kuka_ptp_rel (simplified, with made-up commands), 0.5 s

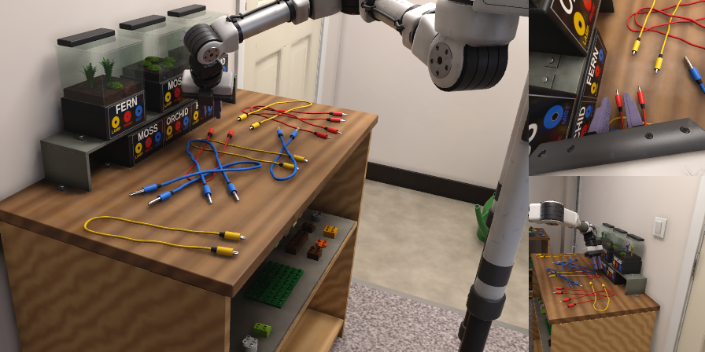R joints 46 102 -106 101 72 -90 125, 794 -89 61, 19 -49 -85, -93 -37 0, 24. Torso joints 612. Camera 165 1032 525, 35 -83 -44, -91 -42 5

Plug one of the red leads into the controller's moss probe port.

PTP_REL {A1 -0.50, A2 -0.76, A3 -0.40, A4 -0.87, A5 -0.29, A6 0.01, A7 0.12}
